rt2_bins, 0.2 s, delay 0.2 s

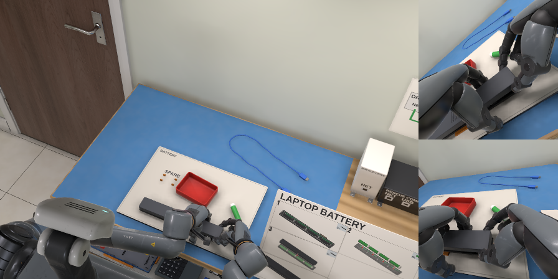R 501 -107 41, 2 71 -71, 98 -16 -13, 18, tips 15 23 123, 26 71 125, 6 44 68, -13 40 60. L 491 -40 31, -2 0 -100, -100 3 2, 63, tips 17 -7 124, 27 -86 125, 6 -88 125, -13 -40 67. Base. Camera -197 -337 1409, 59 23 -78, 38 -92 2

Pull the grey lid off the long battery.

0 128 128 128 128 128 128 247 128 128 128 128 128 128 128 128 127 128 128 128 128 128 128 128 128 128 96 128 128 128 128 128 127 128 128 128 128 128 128 128 128 128
